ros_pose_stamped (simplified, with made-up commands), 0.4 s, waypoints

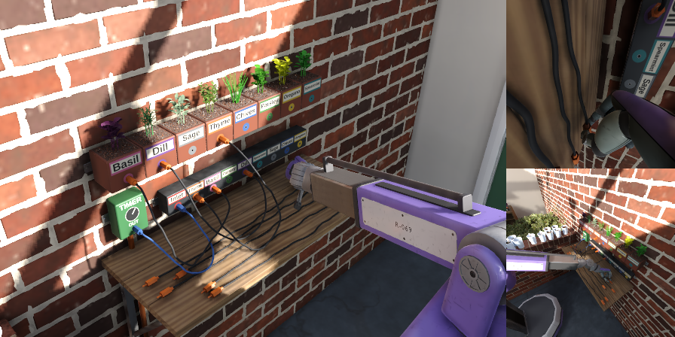R 725 -388 26, -6 -82 -57, 100 -5 -4, 0, tips 15 38 121, 16 63 122, 7 32 72, -8 28 66, -17 31 57. Base. Camera -41 696 878, 58 -62 -53, -73 -68 0
pose: {position: {x: 0.7251, y: -0.3881, z: 0.0256}, orientation: {x: 0.636, y: 0.617, z: -0.346, w: 0.308}}
gripper: {position: 0.0000}
thumb: {thumb_x: 0.0155, thumb_y: 0.0378, thumb_z: 0.1213}
index: {index_x: 0.0156, index_y: 0.0633, index_z: 0.1223}
middle: {middle_x: 0.0068, middle_y: 0.0321, middle_z: 0.0718}
ring: {ring_x: -0.0079, ring_y: 0.0282, ring_z: 0.0657}
little: {little_x: -0.0169, little_y: 0.0306, little_z: 0.0573}
base: {forward: 0.0000, left: 0.0000, turn_left: 0.000}

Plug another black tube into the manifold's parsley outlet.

pose: {position: {x: 0.7253, y: -0.3915, z: 0.0725}, orientation: {x: 0.616, y: 0.641, z: -0.329, w: 0.318}}
thumb: {thumb_x: 0.0165, thumb_y: 0.0520, thumb_z: 0.1163}
index: {index_x: 0.0176, index_y: 0.0498, index_z: 0.1193}
middle: {middle_x: 0.0068, middle_y: 0.0321, middle_z: 0.0700}
ring: {ring_x: -0.0079, ring_y: 0.0292, ring_z: 0.0628}
little: {little_x: -0.0164, little_y: 0.0307, little_z: 0.0579}
base: {forward: -0.0002, left: 0.0000, turn_left: 0.000}
